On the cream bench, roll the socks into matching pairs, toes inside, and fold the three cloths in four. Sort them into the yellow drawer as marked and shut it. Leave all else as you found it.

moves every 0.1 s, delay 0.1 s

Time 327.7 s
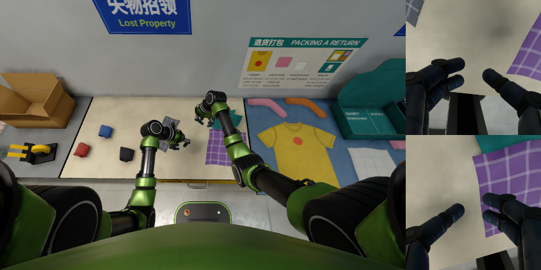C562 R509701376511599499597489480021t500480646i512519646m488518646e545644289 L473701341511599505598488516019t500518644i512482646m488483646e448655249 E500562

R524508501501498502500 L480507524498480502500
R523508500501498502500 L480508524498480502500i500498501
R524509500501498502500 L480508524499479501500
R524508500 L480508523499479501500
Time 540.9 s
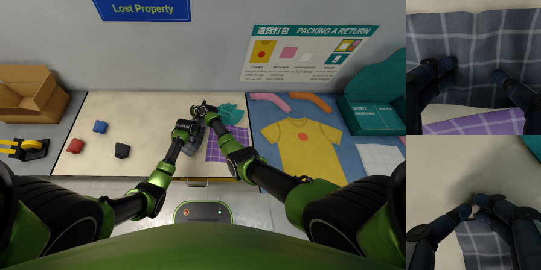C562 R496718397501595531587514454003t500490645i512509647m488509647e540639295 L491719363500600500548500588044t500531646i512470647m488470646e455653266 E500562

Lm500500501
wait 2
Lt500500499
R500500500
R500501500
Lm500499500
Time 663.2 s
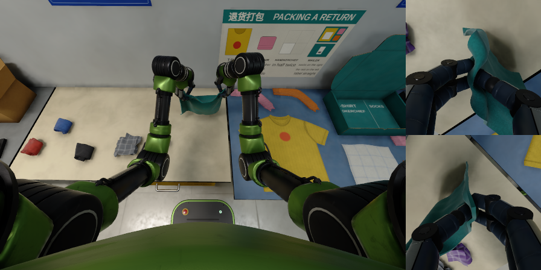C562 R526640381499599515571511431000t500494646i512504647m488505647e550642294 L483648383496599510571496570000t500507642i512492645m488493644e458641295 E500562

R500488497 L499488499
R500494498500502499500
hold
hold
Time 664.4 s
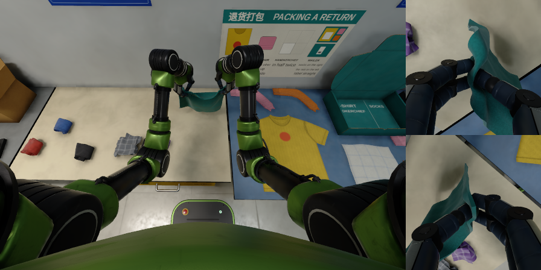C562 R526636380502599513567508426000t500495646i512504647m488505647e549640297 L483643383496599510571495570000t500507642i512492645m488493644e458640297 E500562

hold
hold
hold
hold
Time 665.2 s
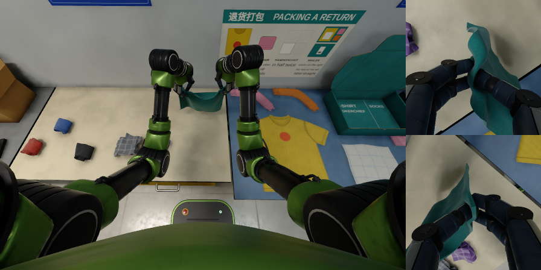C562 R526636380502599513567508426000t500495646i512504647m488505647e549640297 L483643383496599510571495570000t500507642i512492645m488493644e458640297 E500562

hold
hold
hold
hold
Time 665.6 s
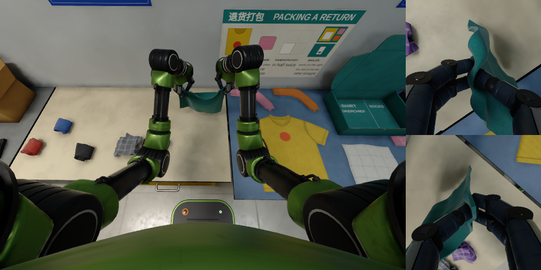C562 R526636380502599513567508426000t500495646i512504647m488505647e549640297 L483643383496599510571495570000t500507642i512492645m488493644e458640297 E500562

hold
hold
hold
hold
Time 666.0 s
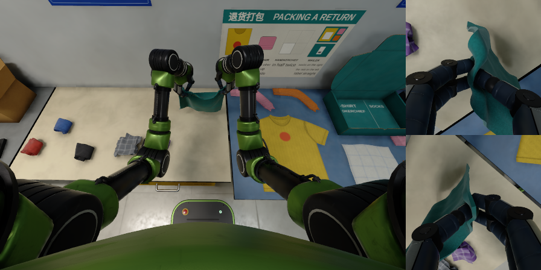C562 R526636380502599513567508426000t500495646i512504647m488505647e549640297 L483643383496599510571495570000t500507642i512492645m488493644e458640297 E500562

hold
hold
hold
hold
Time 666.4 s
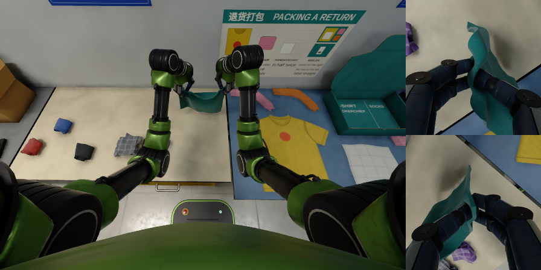C562 R526636380502599513567508426000t500495646i512504647m488505647e549640297 L483643383496599510571495570000t500507642i512492645m488493644e458640297 E500562

hold
hold
hold
hold
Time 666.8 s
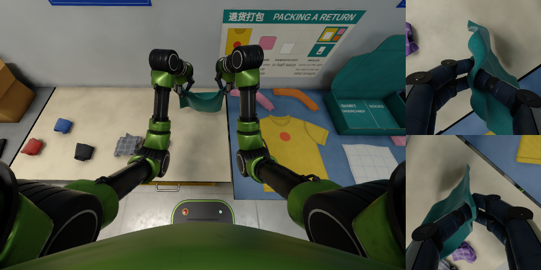C562 R526636380502599513567508426000t500495646i512504647m488505647e549640297 L483643383496599510571495570000t500507642i512492645m488493644e458640297 E500562

hold
hold
hold
hold
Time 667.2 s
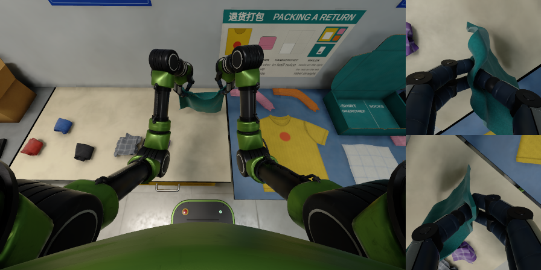C562 R526636380502599513567508426000t500495646i512504647m488505647e549640297 L483643383496599510571495570000t500507642i512492645m488493644e458640297 E500562

hold
hold
hold
hold
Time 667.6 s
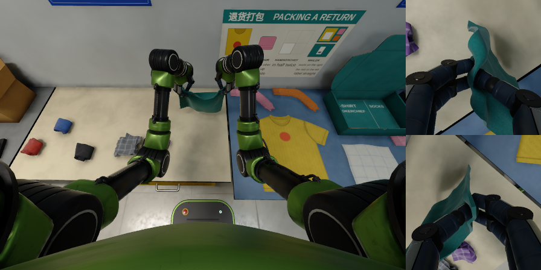C562 R526636380502599513567508426000t500495646i512504647m488505647e549640297 L483643383496599510571495570000t500507642i512492645m488493644e458640297 E500562

hold
R501502496500501500500 L499502497501500500500
R502506493501502500500 L499506494
R503511488501503500500 L497511491502499500500
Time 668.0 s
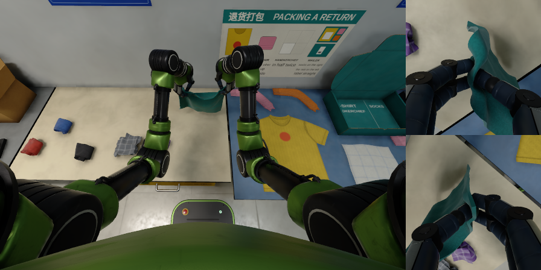C562 R526636379502599513567508426000t500495646i512504647m488505647e549640296 L483643383496599511571495570000t500507642i512492645m488493644e458640297 E500562

R503514485502504500500 L497514488502498500500
R504515483502505500500 L497516486502498500500
R503516482502504500500 L497517485502498500500
R503517483503503500500 L498518485503499500500
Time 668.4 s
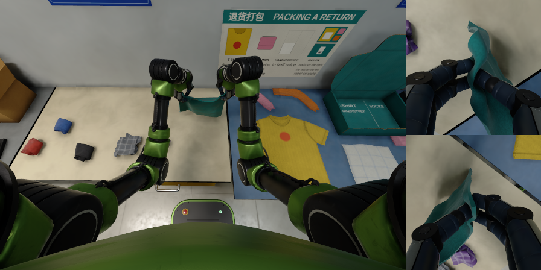C562 R528641375503599515563510423000t500494646i512504647m488505647e550644290 L482649379496599513570493571000t500507642i512492645m488493644e457644291 E500562

R502518483503501500500 L498518485503499500500
R501517483503500500500 L499517485503500500500
R501517483503500500500 L499517485503500500500
R500517483503500500500 L499517485503500501500
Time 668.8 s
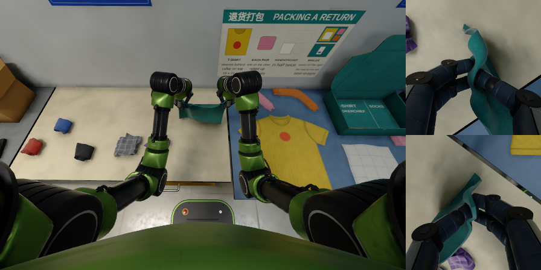C562 R528647369502598519562513422000t500494646i512504647m488505647e551649281 L482655374497599516569491571000t500507642i512492645m488493644e456648283 E500562

R500517483503500499500 L499517484503500501500
R500517483503500499500 L499516485504500500500
R501518483503500499500 L498517485
R501518483503500500500 L498517484503500500500
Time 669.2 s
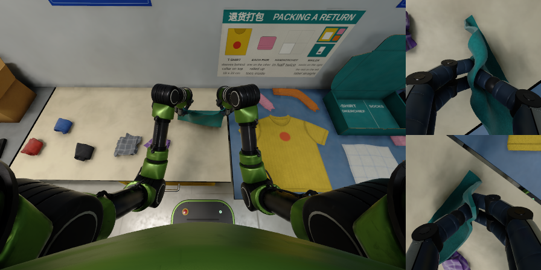C562 R528654364503597522562516423000t500494646i512504647m488505647e553652271 L482661369496598520569488571000t500507642i512492645m488493644e454651274 E500562

R501518482503500500500 L499517484
R500517482 L499517484502500500500
R500517482 L499516484502500500500
R500517483501501500500 L499516483
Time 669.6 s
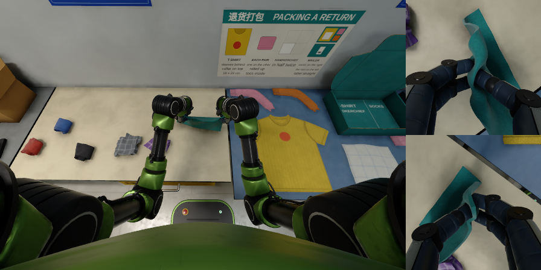C562 R528660358503597525562518424000t500494646i512504647m488505647e555654260 L481667364497597522569486571000t500507642i512492645m488493644e452653265 E500562

R501516483502501500500 L499516483502500500500
R501516482 L499516483
R501516482 L499516483
R500517482 L499516483
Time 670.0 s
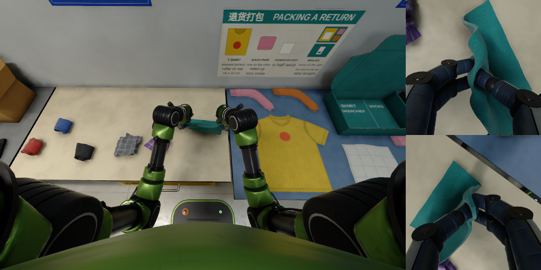C562 R528666352503596527561519423000t500494646i512504647m488505647e557655251 L481673359497597524569485570000t500507642i512492645m488493644e450655257 E500562

R500516482 L499516482
R500515481499500499500 L499515482499500501500
R500514481497500499500 L499514481497500501500
R501514480496500500500 L499514481496500500500
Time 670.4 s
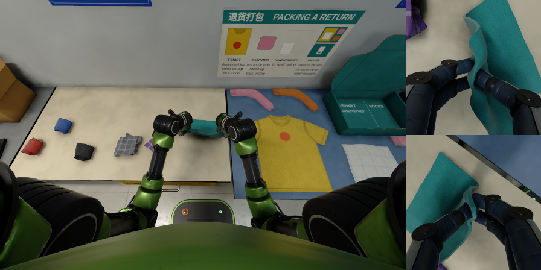C562 R527672346503597526561519423000t500494646i512504647m488505647e559655243 L481678353496597523570486570000t500507642i512492645m488493644e449655249 E500562

R500514481496500500500 L499514481496500500500
R500512483497500500500 L499512484497500500500
R500509487 L499508487
R501505492499500500500 L499505492
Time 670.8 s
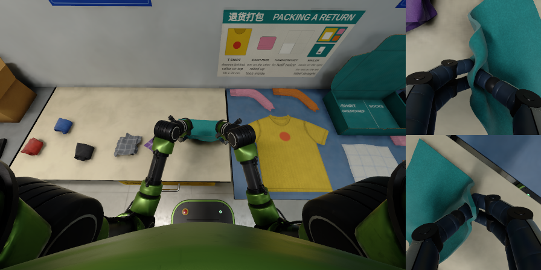C562 R527676340503598522561516423000t500494646i512504647m488505647e561655238 L481683347496598519570489571000t500507642i512492645m488493644e447655245 E500562

L499502496499500500500
hold
hold
hold
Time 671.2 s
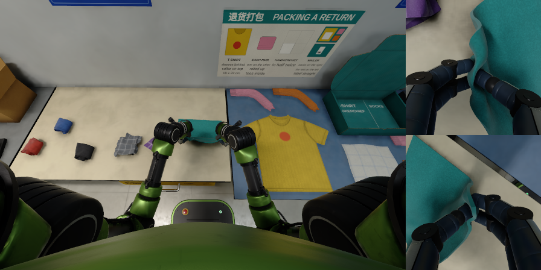C562 R527677339502598521561515423000t500494646i512504647m488505647e562655236 L481684345496598518570489571000t500507642i512492645m488493644e447655243 E500562

hold
R500498502497500499500 L499499502497500501500
R499497507493500500500 L499498504494500501500
R498496514489500500500 L498497508490500501500
R497495519486500500500 L498497511486499500500
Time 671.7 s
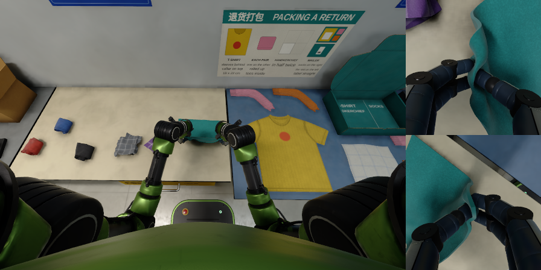C562 R527677340503598518562513422000t500494646i512504647m488505647e561655239 L481684346496599515570492571000t500507642i512492645m488493644e447655246 E500562

R497495522484500500500 L499496514484499500500t500479488
R497496523484500500500 L499497515484500501500
R498498522485500501500 L499498514485500501500
R499500521487500501500 L499500513487500501500
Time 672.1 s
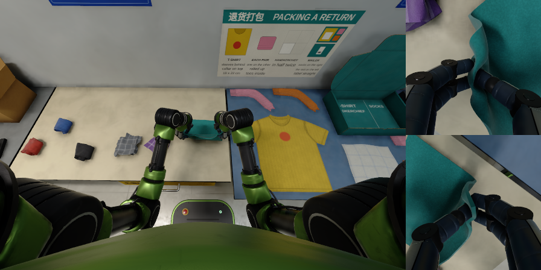C562 R526676346502600500562499421000t500495646i512504647m488505647e556655256 L480683350495600498569505572000t500507642i512492645m488493644e451655259 E500562

R500502520488500501500 L499502513488500501500
R500503521489500501500 L499503514489500501500
R500505521489500500500 L499504515489500501500
R500506521489500500500 L499504515489500501500
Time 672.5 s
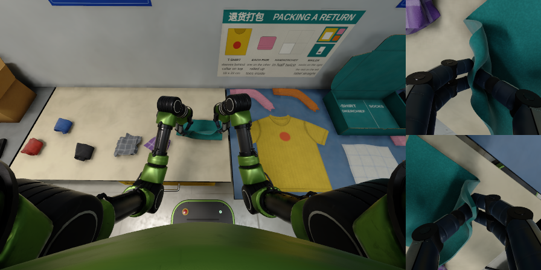C562 R526677353501599485562487422000t500495646i512504647m488505647e553652270 L480684354494598482569517570000t500507642i512492645m488493644e453652271 E500562

R500507520489500500500 L500505515489500501500
R500508519490500501500 L500506514490500500500
R500509518491500501500 L500506514491500500500
R500510517491500501500 L499507514491500500500m500517492
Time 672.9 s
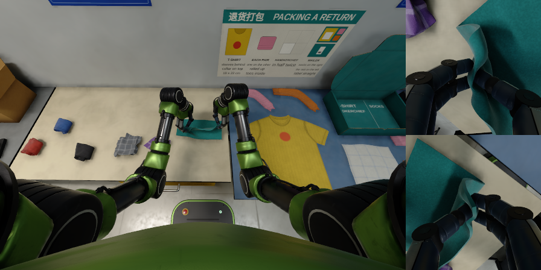C562 R526679361500596471562477425000t500495646i512504647m488505647e551648282 L480686359493595469569527567000t500507642i512492645m488493644e455648282 E500562

R501511517492500500500 L499507513491500501500
R501513517492500500500 L500507513491500501500
R501514517492500501500 L500508512492500501500i500518491
R501514516491501501500 L500508512492500500500
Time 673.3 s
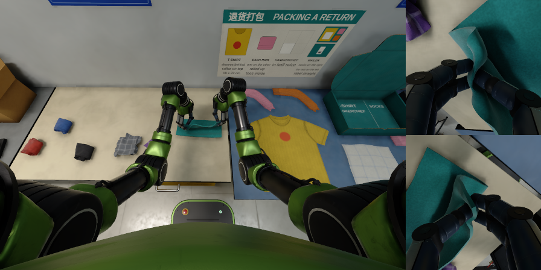C562 R526684367500592461562469428000t500495646i512504647m488505647e551643292 L480689364492591458569535564000t500507642i512492645m488493644e456643291 E500562

R501514514492501501500 L499509512492500500500
R501514513492500500500 L499509511492500500500
R501513511494500500500 L499508508494500501500
R500510508496500500500 L499506505495500501500
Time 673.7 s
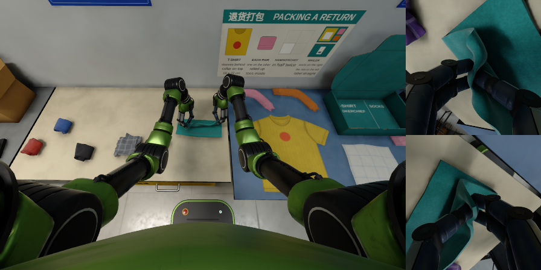C562 R526689372498587451562462431000t500495646i512504647m488505647e550637301 L480692368492586449568542560000t500507642i512492645m488493644e457638301 E500562

R500505504498500500500
L500500501
L500499499
hold
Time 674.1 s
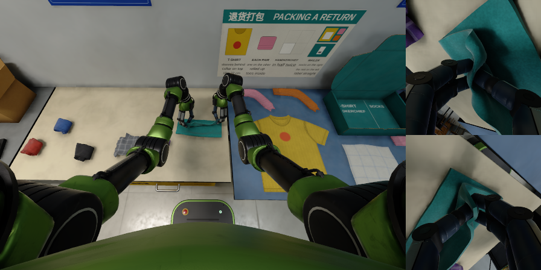C562 R526692374498585447562459433000t500495646i512504647m488505647e550633306 L480694370491583445568545558000t500507642i512492645m488493645e458634304 E500562

hold
R501499497501500500500t500530481i500478487m500477487 L500498497501499500500i500517492m500516492
R500497495502500500500t500528482i500479488m500478488 L500497494503498501500t500481489i500516492m500515492
R500495492504500500500t500528483m500479488 L500495489505497502500t500482490m500514493
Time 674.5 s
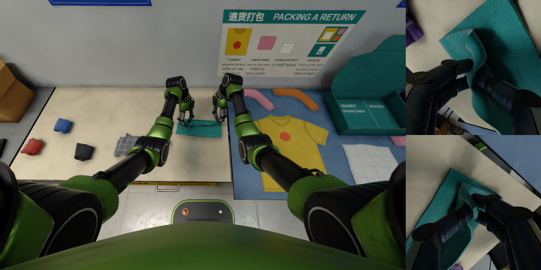C562 R526692374498585447562460433000t500495646i512504647m488505647e550633306 L480694370492583445568545558000t500507642i512492645m488493645e458635304 E500562

R500493490506500499500t500527484i500480489 L501493485506496502500i500515493
R500492489506500499500m500480489 L501492484506496503500t500483491
R499492489506500499500t500526484i500481489 L502492484506495503500i500514493
R499493490506500500500 L502493484506495503500m500513494
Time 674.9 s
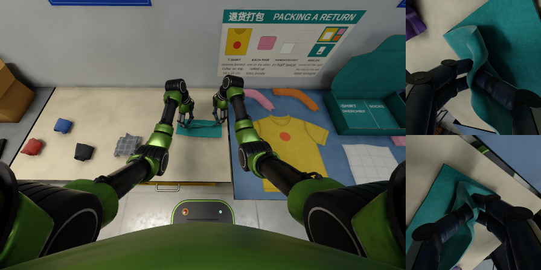C562 R526690372499588453562464430000t500495646i512505647m488505647e550638300 L480692366492587451564542564000t500507642i512492645m488493645e457640297 E500562

R499494490506500500500 L501493485506495503500
R500496493503500500500t500526485i500481490 L501496488503495503500t500484492
R500500497499500500500 L501500492499495504500i500514494
R500505503494500500500 L501506499494495504500
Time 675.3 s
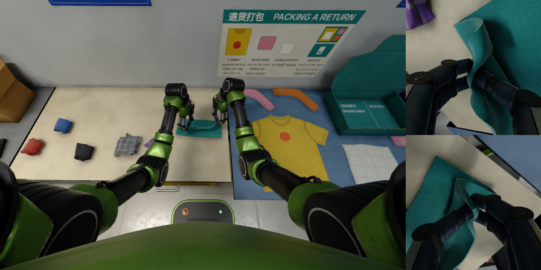C562 R525688369499591459562468428000t500495646i512505647m488505647e550642294 L481690361491590456559540571000t500507642i512492645m488493645e457645289 E500562

R501510509491500500500t500525485 L500510506491496503500
R501512511490500500500 L499512510490498502500
R501512510491500501500 L499512511491499501500
R500509507493500501500 L499510508493500501500
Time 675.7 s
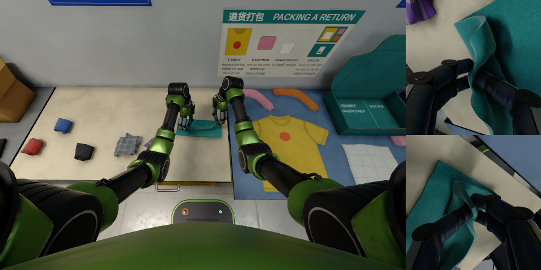C562 R526691371499587451562462431000t500495646i512505647m488505647e550637301 L481693362490585448553549569000t500507642i512492645m488493645e458642294 E500562

R501506504495500501500 L499506505495500500500
R501503501 L499503502
R501502500 L499501500499500500500
hold
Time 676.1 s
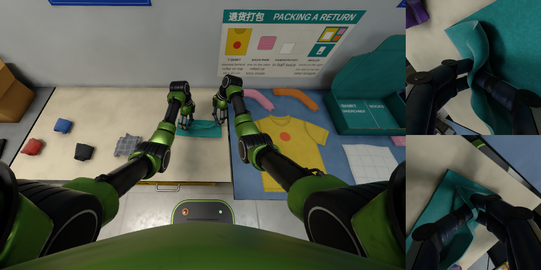C562 R526694373498583444562458434000t500495646i512505647m488505647e550633306 L481695365490581442553554565000t500507642i512492645m488493645e459637300 E500562

hold
hold
R500498500i500482490m500481490 L500498501m500513494
R501497501t500514491i500491494m500490494 L500497503t500492496i500506497m500505497
R501496503t500494497i500508498m500508498 L500497505t500508501i500492500m500491500
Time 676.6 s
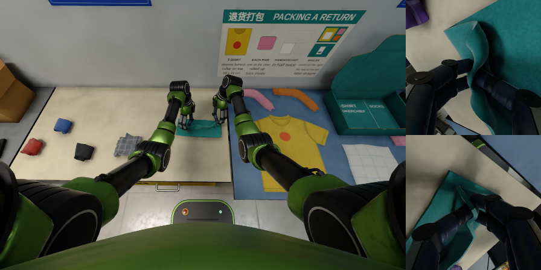C562 R526694373498583444562458434000t500495646i512505647m488505647e550632307 L481695365490580441553554565000t500507642i512492645m488493645e459637301 E500562

R502496503t500481499i500520499m500520499 L500497505t500519503i500482501m500481502
R502497503t500476500i500523500m500522500 L499497505t500522503i500481501m500480502
R502497502t500479501m500518501 L500496505
R501497502t500491501i500508501m500508501 L500496504t500509501i500494501m500494501
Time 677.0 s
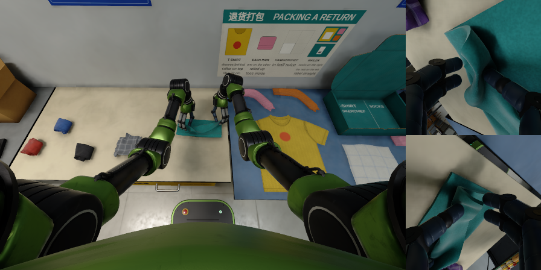C562 R526693375498583444562458434029t500476645i512523646m488523646e550631308 L480695367490580441553554565031t500524645i512476646m488476647e460635303 E500562

R501496502m500502500 L500496504t500505501m500499500
R501497503 L500496504
R502496503t500501500 L500496505
R502497503 L500496505
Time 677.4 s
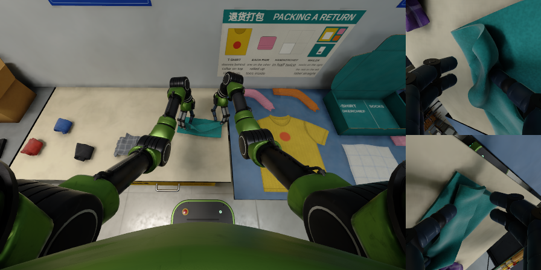C562 R527692376498583444562458434039t500471646i512528647m488527646e550630309 L481693369490580441553554565040t500530646i512473647m488473647e460634305 E500562

R502497502 L500497504t500501500
R501497502 L500497503t500499500
R501497502 L500497503t500498500
R500497501 L500497502
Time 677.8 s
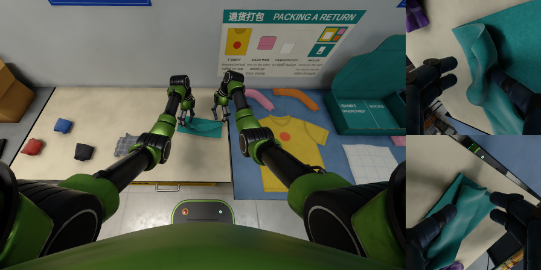C562 R528691377498583444562458434039t500471645i512528647m488527646e550629311 L481693371490580441553554565040t500530646i512473647m488473647e460632307 E500562

hold
hold
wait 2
R501498502 L499498503
R501496505 L499496507
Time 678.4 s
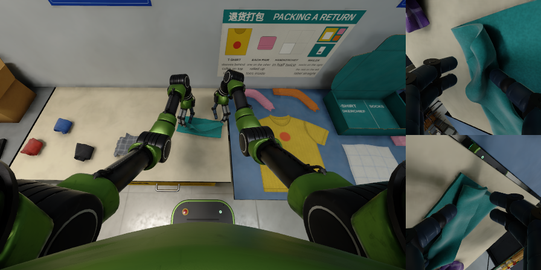C562 R528691378498583444562458434039t500471645i512528647m488527646e550628311 L481692371490580441553554565039t500529646i512473647m488473647e460632307 E500562

R502493510 L499493514
R503492512 L499492518
R503489513501499500500 L499489521501500500500
R503488511502498500500 L498488519502501499500
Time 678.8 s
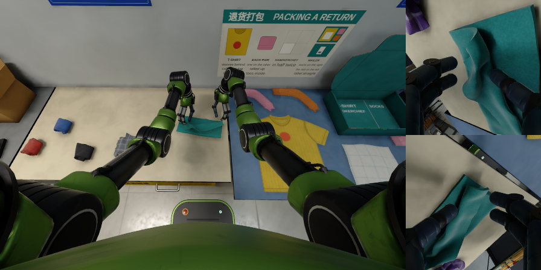C562 R528689381498583444562458434039t500471645i512528647m488527646e550625315 L480691376490580441553554565039t500529646i512473647m488473647e461627312 E500562

R501486506506494502500 L496485515506502498500
R500485500510490503500 L494483510510503497500
R499483495514487504500 L493481505513504497500
R499481493515487504500 L492480503514504497500
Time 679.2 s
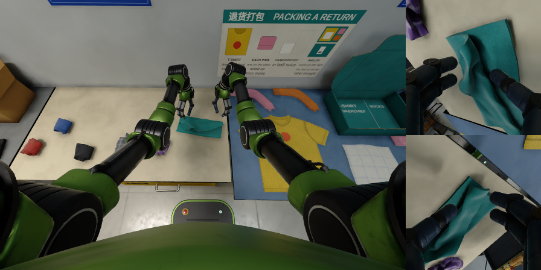C562 R529685384500586449567463436039t500471645i512528647m488527646e550625314 L479686382490584446555550567039t500529646i512473647m488473647e460625314 E500562

R499481492515486504500 L492479502514504497500
R499482493514486505500 L492480503513504497500
R499482493514486505500 L492480504513504496500
R500483493514487504500 L492481504512504496500
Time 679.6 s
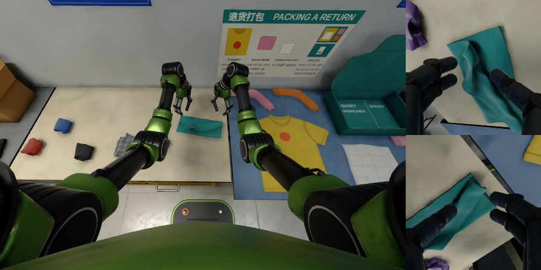C562 R529679383502594467579478443039t500471645i512528647m488527646e551634306 L477679384491592462560535572039t500529646i512473647m488473647e457632308 E500562

R500485493512489503500 L493483503511504497500
R500488495509491503500 L494487502508503498500
R500492497505494502500 L496492500505502499500
R500496498
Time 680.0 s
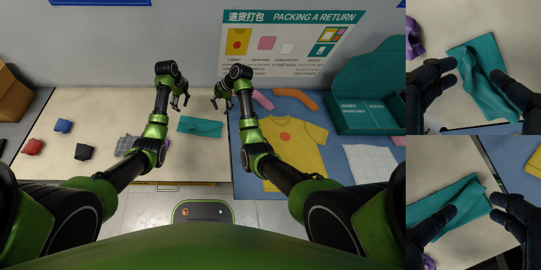C562 R528674381502598482587490452039t500471645i512528647m488527646e552638299 L474674386494597475565523573039t500529646i512473647m488473647e455636303 E500562

hold
hold
hold
L503500495503498499500t500503500i500496500m500496500
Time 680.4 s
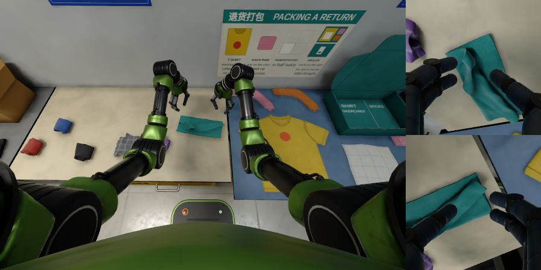C562 R528673381501599484589491454039t500471645i512528647m488527646e552639299 L474673386494597477566521572039t500529646i512473647m488473647e455636303 E500562

L506501491506497498500t500512500i500488500m500488500
L509502485510495496500t500520500i500480500m500480500
L511502481513494494500t500525500i500475500m500474500
L513502479515493493500t500521499i500479499m500478499
